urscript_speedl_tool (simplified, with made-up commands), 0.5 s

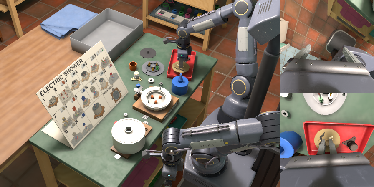R 212 1234 1448, 0 100 0, 8 0 100, 12. L 104 1165 721, 0 100 0, 14 0 99, 110. Base. Camera 1277, 0 71 71, 100 0 0

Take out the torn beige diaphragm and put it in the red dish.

right: speedl(in_tool([0.000, 0.000, 0.034, 0.00, 0.00, 0.00]), a=5)
right: rq_move(254)
left: speedl(in_tool([0.000, 0.000, 0.000, 0.00, 0.00, 0.00]), a=5)
left: rq_move(0)
set_base([0.000, 0.000, 0.000])
